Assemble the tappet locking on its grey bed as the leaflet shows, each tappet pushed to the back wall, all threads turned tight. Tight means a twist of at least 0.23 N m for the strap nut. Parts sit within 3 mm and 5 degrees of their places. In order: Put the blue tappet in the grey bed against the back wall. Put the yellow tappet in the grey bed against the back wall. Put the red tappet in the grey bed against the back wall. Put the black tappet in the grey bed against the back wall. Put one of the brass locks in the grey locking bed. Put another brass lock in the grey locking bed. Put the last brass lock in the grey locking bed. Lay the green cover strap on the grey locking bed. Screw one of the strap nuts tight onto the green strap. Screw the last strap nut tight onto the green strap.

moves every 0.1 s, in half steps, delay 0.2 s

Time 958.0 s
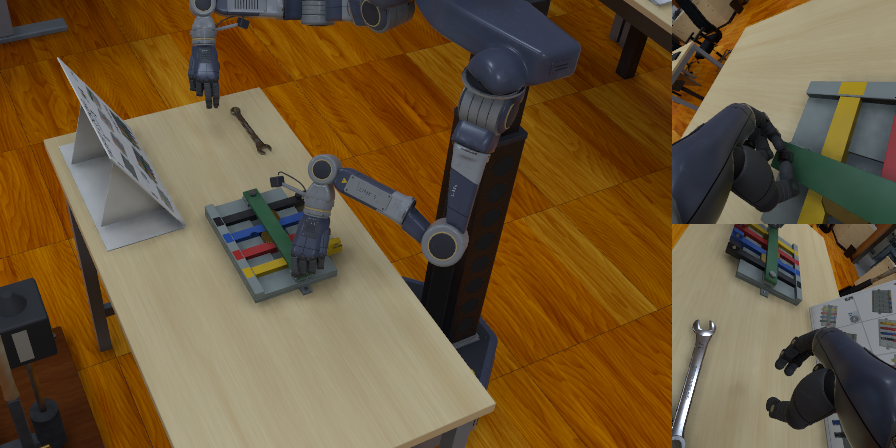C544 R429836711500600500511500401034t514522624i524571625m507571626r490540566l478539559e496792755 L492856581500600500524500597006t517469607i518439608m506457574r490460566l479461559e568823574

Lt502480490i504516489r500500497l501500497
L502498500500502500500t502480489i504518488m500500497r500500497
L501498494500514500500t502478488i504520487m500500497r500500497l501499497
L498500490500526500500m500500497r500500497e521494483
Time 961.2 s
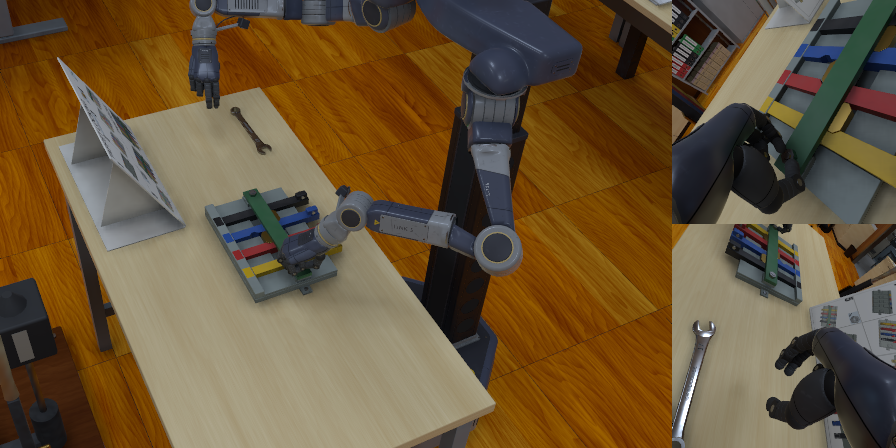C544 R429836711500600500511500401034t514522624i524571625m507571626r490540566l478539559e496792755 L491856580500600500600500494006t525469608i518441609m507455563r490457556l478458551e588800546

hold
L497502507t497482490i503516489e493494495
L497496507t497493497i501506497
L497490507t500501500i500499500
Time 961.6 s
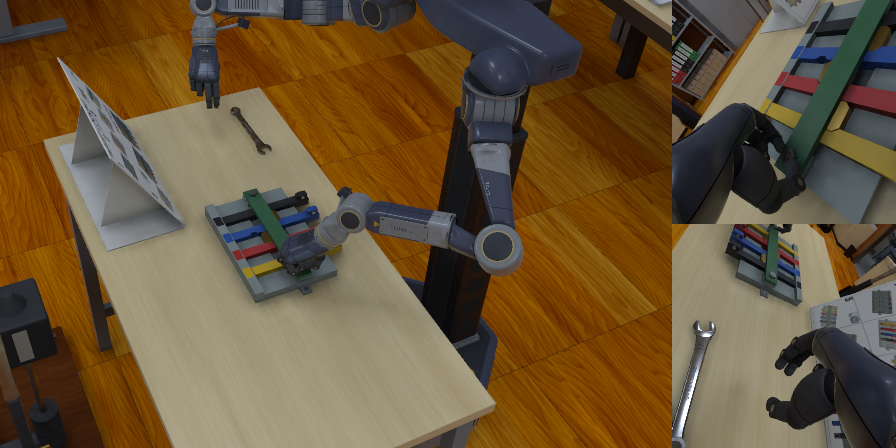C544 R429836711500600500511500401034t514522624i524571625m507571626r490540566l478539559e496792755 L491856580500600500600500492006t525469608i518441609m507455563r490457556l478458551e588799545

L498480509t500502500i499498500
L501470504t500503500i499496500
L511458502t499505500i499493500m500500501r500501501l500500501
L522444499t495511500i498486499m500501505r500502504
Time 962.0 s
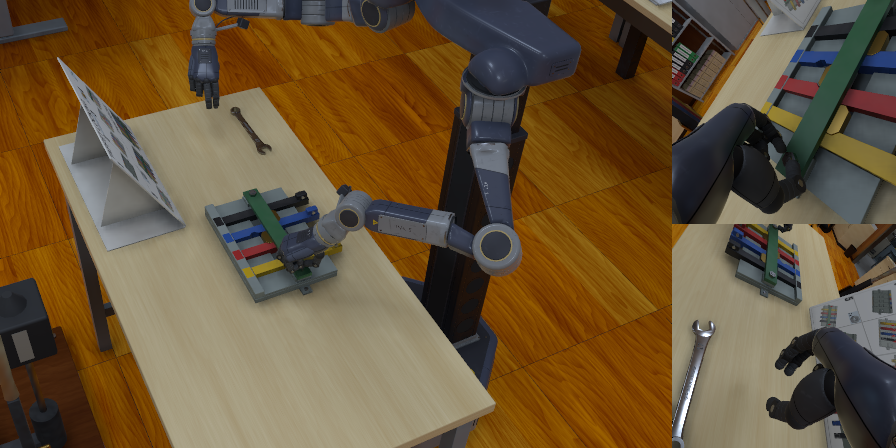C544 R429836711500600500511500401034t514522624i524571625m507571626r490540566l478539559e496792755 L490854581500600500600500491007t525470608i518441609m507455563r490457556l478458551e587797544

L543432499t494515505i497480504m500502507r500501503l501502505
L566430500t495517512i498477515m500501507r500501506l500501503e552460486
L584438501t497516515i499483516m500500506l501503504e572458492
L593448502t498510510l501502503
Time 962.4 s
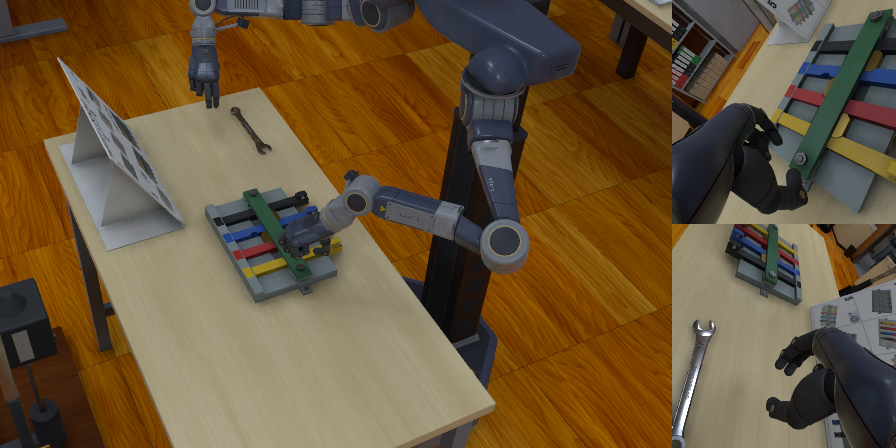C544 R429836711500600500511500401034t514522624i524571625m507571626r490540566l478539559e496792755 L495842581500600500600500491025t521482609i516426610m507457567r490459559l478459553e591793542

L591456502r500500502l501501503
L582464502t499501501m500500501r500500502
L564474502t498501501r500500502
L543482501t498501500i500499500l500500501
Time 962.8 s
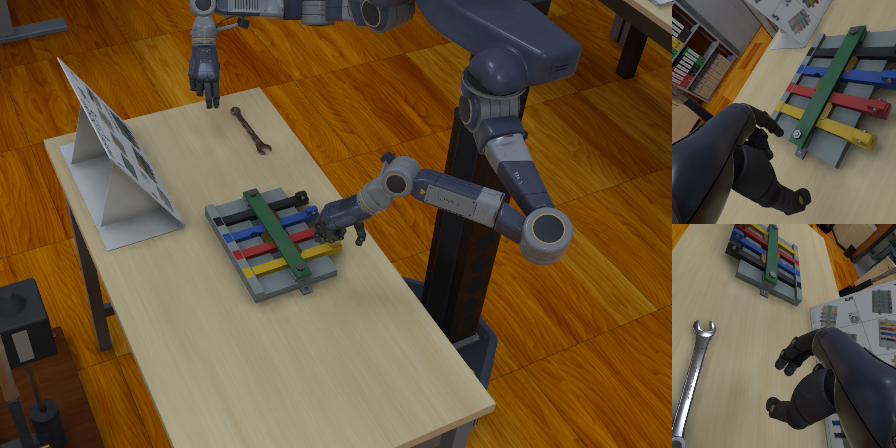C544 R429836711500600500511500401034t514522624i524571625m507571626r490540566l478539559e496792755 L513830581499600500600501491049t518497624i515409626m507457573r490459563l479462558e610784543

L523492501r500501501
L508498500
Ll500499501
hold
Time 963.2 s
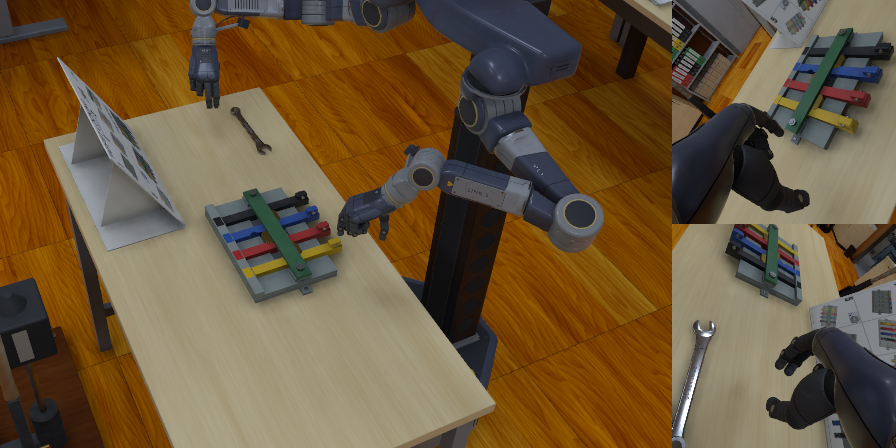C544 R429836711500600500511500401034t514522624i524571625m507571626r490540566l478539559e496792755 L523826581500600500600500491050t515498624i515408626m507457574r490459565l479462559e621780547

hold
hold
hold
hold
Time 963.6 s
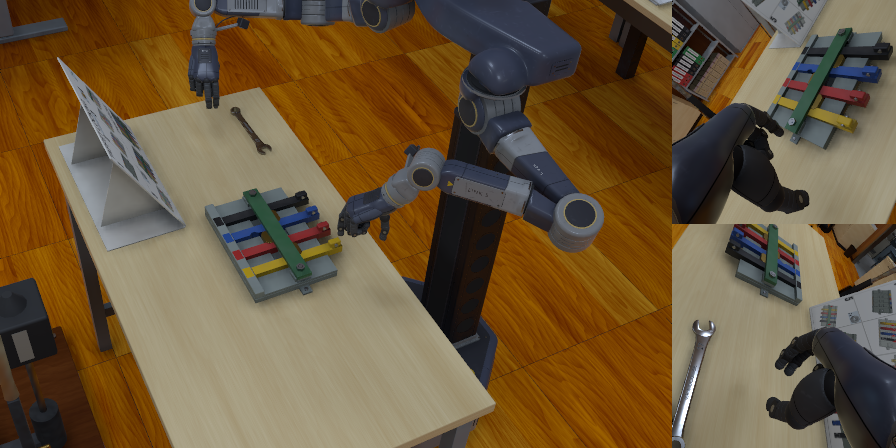C544 R429836711500600500511500401034t514522624i524571625m507571626r490540566l478539559e496792755 L523826581500600500600500491050t515498624i515408626m507457574r490460566l478461560e621780547

hold
hold
hold
hold
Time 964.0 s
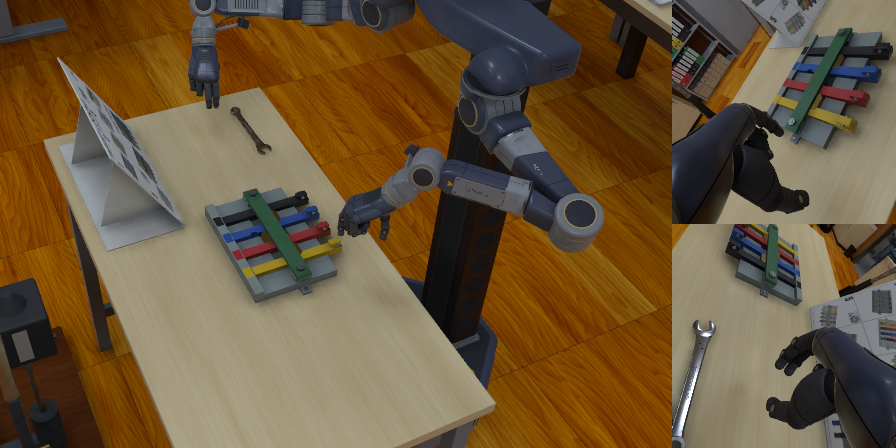C544 R429836711500600500511500401034t514522624i524571625m507571626r490540566l478539559e496792755 L523826581500600500600500491050t515498624i515408626m507457574r490460566l478461560e621780547

hold
hold
hold
hold
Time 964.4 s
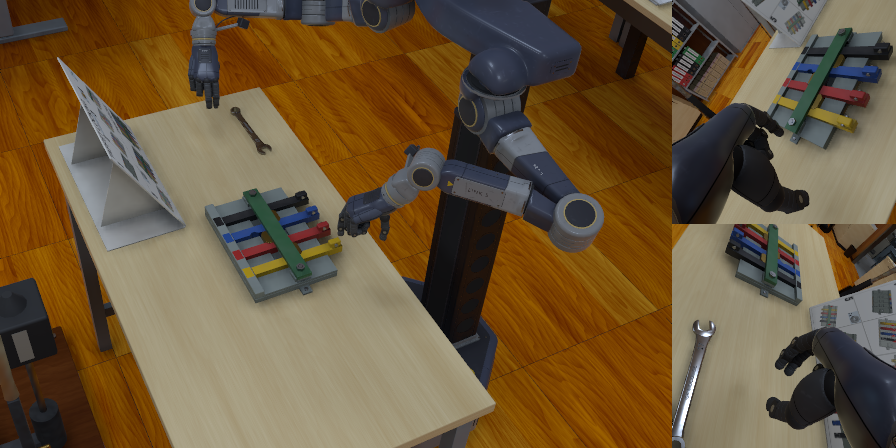C544 R429836711500600500511500401034t514522624i524571625m507571626r490540566l478539559e496792755 L523826581500600500600500491050t515498624i515408626m507457574r490460566l478461560e621780547

done
